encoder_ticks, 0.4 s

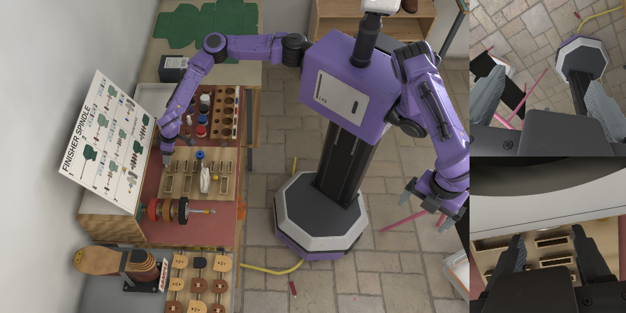R joints 89 60 73 78 59 80 -131, 581 -449 84, 14 -15 -98, -77 -64 -1, 55. L joints 162 -16 -48 88 61 -112 -8, 423 413 492, 0 0 -100, 0 -100 0, 94. Torso joints 793. Camera 1018 396 1347, -40 -42 -82, -69 73 -4
3059,2732,2877,2933,2718,2958,554,55,3890,1864,1501,3045,2736,777,1953,94,793

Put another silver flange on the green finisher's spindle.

3009,2703,2871,2895,2726,2900,582,55,3890,1864,1501,3044,2736,777,1954,94,793
